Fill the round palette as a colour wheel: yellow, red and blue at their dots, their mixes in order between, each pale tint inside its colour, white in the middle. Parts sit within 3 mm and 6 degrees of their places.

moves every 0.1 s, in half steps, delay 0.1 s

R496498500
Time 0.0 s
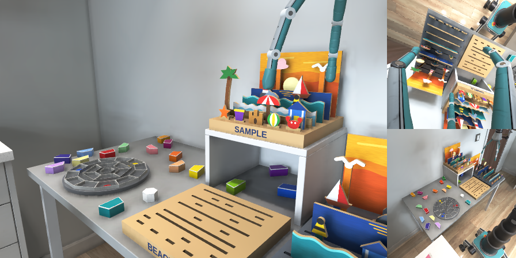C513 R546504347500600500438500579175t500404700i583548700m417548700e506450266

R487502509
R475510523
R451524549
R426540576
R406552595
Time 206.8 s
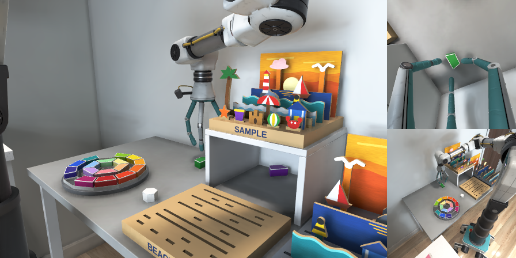C513 R507563472500600500519500598060t500464700i532518699m468518699e536471386

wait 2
Re504478508
Re507454516
Re509432523
Re506428526
Re502422530
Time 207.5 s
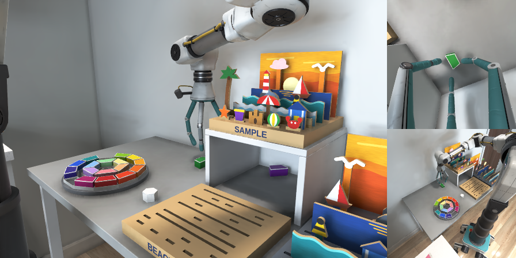C513 R507563472500600500518500598060t500464700i532518699m468518699e537462389

Re500422528
Re494424534
Re490426535
R498496498e486426535
hold
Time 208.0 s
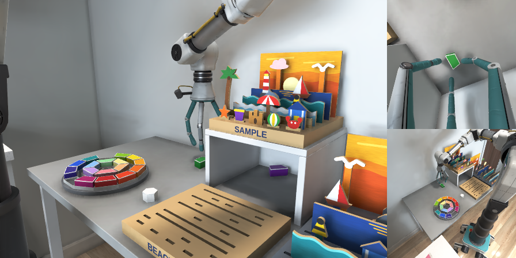C513 R507563472500600500518500598060t500464700i532518699m468518699e536446396

hold
hold
hold
hold
R498542500500504500500
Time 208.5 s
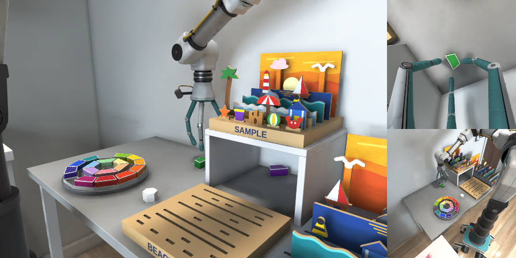C513 R507563472500600500519500598060t500464700i532518699m468518699e535442398

R500584500500506498500
R500594498
R500570498
R498534498
hold
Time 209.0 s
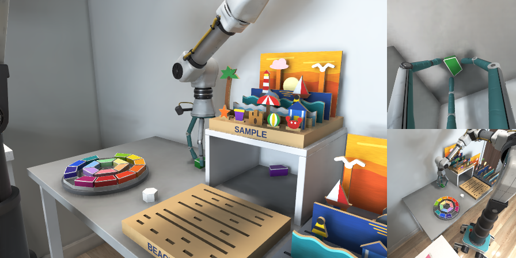C513 R507578472500600500521500598060t500464700i532518699m468518699e532451401

R496502498
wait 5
R498496500
hold
hold
Rt500506500i495497500m505497500
Rt500512500i490495500m509494500
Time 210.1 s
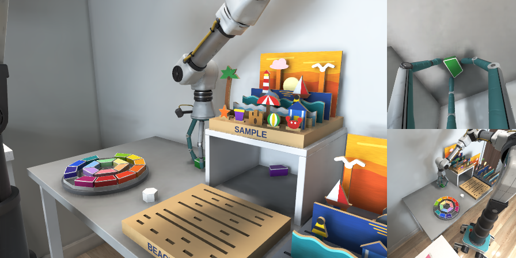C513 R507578472500600500521500598060t500464700i531518699m468518699e532452401

Rt500512500i489494500m510494500
Rt500502500i498499500m502499500
Rt500504499i493496498m506498499
Rt500504498i493495497m506498498
R496484500t500506498i491494497m507497498e502488498
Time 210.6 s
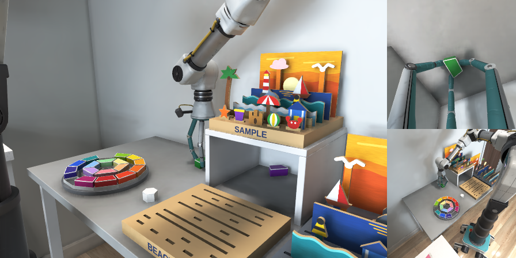C513 R507578472500600500521500598040t500474699i524514699m477512699e532452401

R496462500i491494498e506474492
R486438499500492500500i492494498m506499499e509462490
R468424500500474500500m505500499e506456494
R436424504500446500500
R399434508500412500500
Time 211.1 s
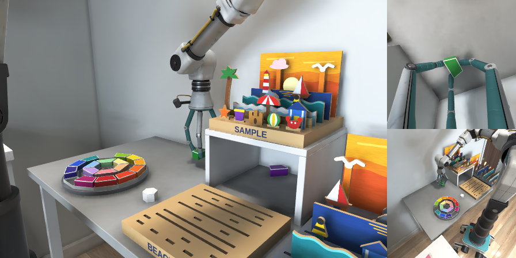C513 R503567472500600500509499600039t500476699i525514699m478511699e533444401

R369450510498386500500m505501500e467472552
R355472512498372500500e452484565
R349486511500368500500e444492575
R349496511500366500500e437496577
R349498511500366500500e431496576
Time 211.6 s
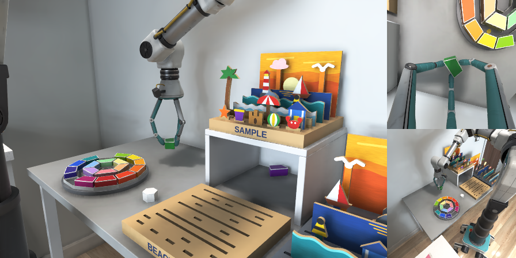C513 R475561475500600500429500571039t500476699i525514700m478512699e524441413

R349498511500366500500e424502576
R349498511500366502500e420504571
R349498511500366502500e414504569
R351500511502368502500t500503500m505502499e408502567
R353504512502370500500
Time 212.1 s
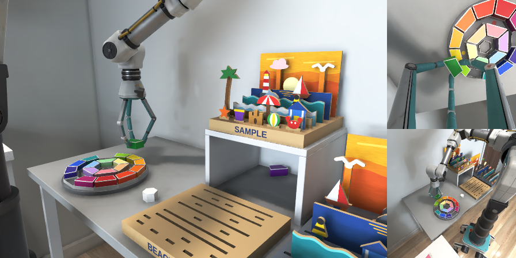C513 R444562478500600500402500482039t500476699i525514700m479512699e506441429

R371512509502384500500
R399524506502410500500t500504499i491495498m505497498
R434524502500442500500
R466518500500470500500
hold
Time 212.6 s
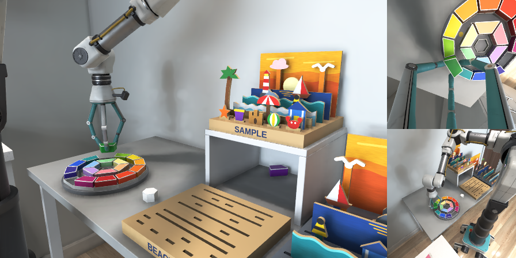C513 R425566479500600500429500430038t500476699i525514700m479511698e491444437

R496500500
Rm504500499
hold
R498500500
R496518498500498500500i491494498m505501499
R496536498500496500500
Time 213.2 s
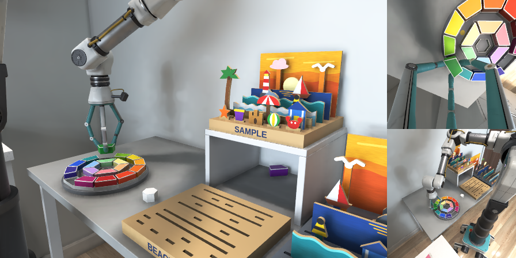C513 R425566479500600500430500429038t500476699i525514700m479511698e491445438

R494542498
R496536500e492522502
R498526500e490514503
R498518498
R498510498
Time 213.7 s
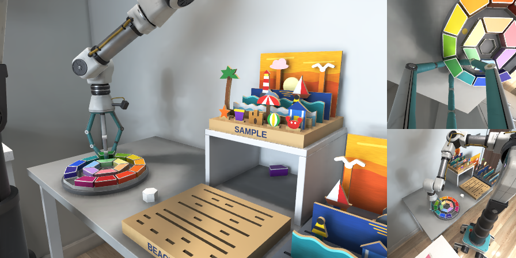C513 R424574479499600500431500427038t500477699i525515700m479511698e489449438

hold
hold
Ri491493498m505502500
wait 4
Rt500502500i495496499m503501500
R496496500t500501500i499499500m501500500
R496494500t500499500i501500500m499500500
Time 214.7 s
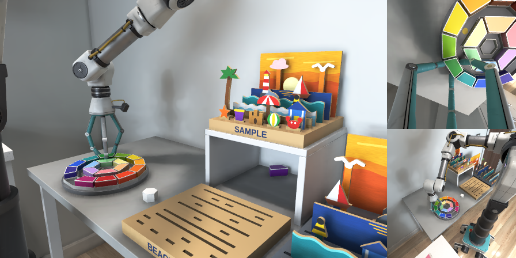C513 R424574479499600500431500428038t500477699i526515700m480511699e489450438

R496488500t500498500i501501500m498501500
R498472498t500497500i501501500
R498456498t500497500i502501500m497502500
R498438498t500493500i505503499m493504500
R498430498t500493500i503502499m493504500
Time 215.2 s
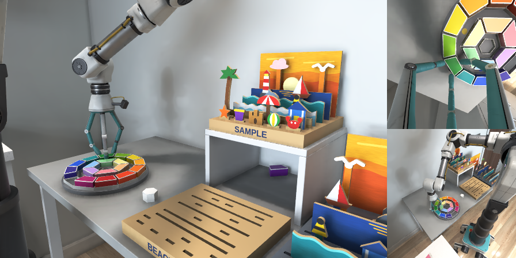C513 R424569479499600500431500427047t500472699i529517700m475514699e490446438

R498442500i501501499
hold
R496486498t500499500m499501500
hold
hold
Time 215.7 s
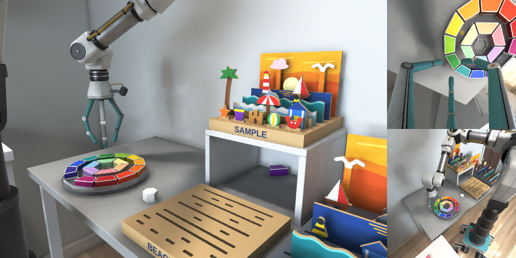C513 R424561479499600500431500427056t500466699i531518699m470517699e492442437

hold
R498498500
hold
R500498504500498500500 B498501499
R500498506 B497501498
R500498508 B495502498
R499498510500498498500 B494502497
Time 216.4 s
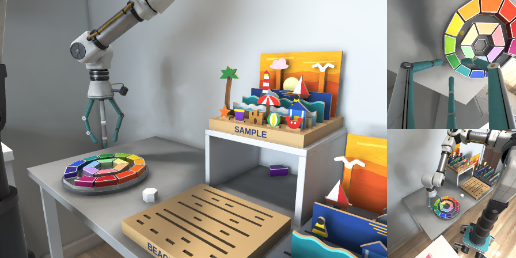C513 R424561479499600500431500427056t500466699i531518699m470517699e491442436

R503498512 B493503496
R503498516 B492503496
R505498518500498500500 B490504495
R505498520 B489504494
R505498522500496500500e496500506 B489504494
